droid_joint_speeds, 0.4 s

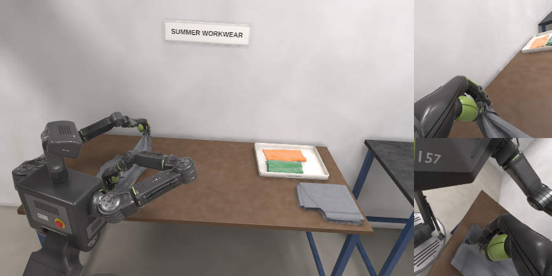R joints 109 42 -103 130 120 -44 -31, 273 -20 137, -1 7 -100, -30 95 7, 0, tips 13 45 122, 21 56 126, 3 57 126, -12 50 121, -28 52 110. L joints 82 17 -62 69 51 -57 39, 694 16 218, 27 -28 -92, -92 21 -33, 0, tips 11 -55 118, 25 -50 123, 4 -60 127, -13 -50 122, -27 -51 109. Torso joints 336. Base. Camera -654 -829 1154, 81 28 -52, 35 -93 5

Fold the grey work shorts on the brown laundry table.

[0.01, 0.47, 0.02, 0.12, 0.08, -0.18, -0.16, 1.00, 0.000, 0.000, 0.000, 0.000, 0.000, 0.000, 0.000, 0.000, 0.000, 0.000, 0.000, 0.000, 0.000, 0.000, 0.000, 0.11, -0.32, -0.17, -0.20, -0.23, 0.13, 0.08, 1.00, 0.000, 0.000, 0.000, 0.000, 0.000, 0.000, 0.000, 0.000, 0.000, 0.000, 0.000, 0.000, 0.000, 0.000, 0.000, 0.002, 0.000, 0.000, 0.000]
